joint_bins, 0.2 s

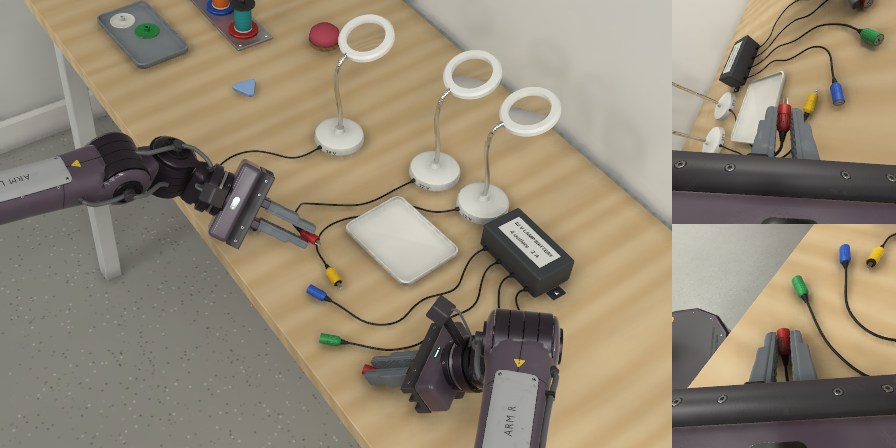R joints 98 63 -105 74 -62 57 -154, 547 -289 16, 4 80 -60, 100 -5 0, 13. L joints 91 12 -103 53 -14 39 -150, 688 -124 67, 15 -90 -41, -67 21 -71, 13. Torso joints 530. Camera -186 -461 1106, 64 21 -74, 36 -93 4

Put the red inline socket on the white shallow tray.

131 128 128 128 125 129 128 0 128 128 128 129 130 127 126 0 128
